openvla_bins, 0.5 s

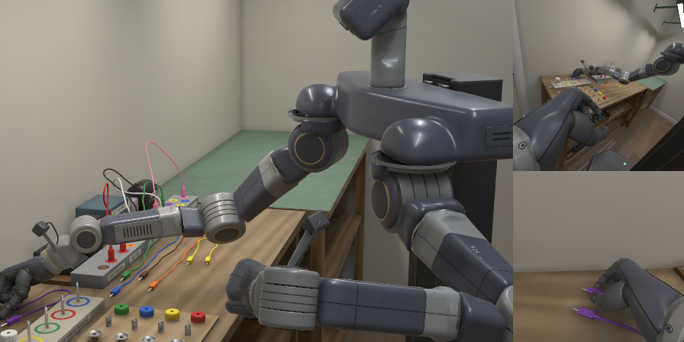R -534 295 1619, -32 87 -38, -87 -11 48, 0, tips 17 36 124, 17 57 125, 6 45 63, -10 43 56, -22 42 51. L 32 177 1127, 39 37 84, 81 29 -50, 14, tips 15 -26 124, 15 -67 125, 7 -44 74, -10 -40 66, -21 -39 59. Base. Camera 681, 0 -97 -24

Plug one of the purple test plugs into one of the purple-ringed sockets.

128 119 126 128 128 128 0 128 126 129 128 130 129 128 128 128 128 128 128 128 128 128 128 128 128 128 128 128 36 128 128 128 128 128 128 128 128 128 128 128 128 128 128 128 128 128 128
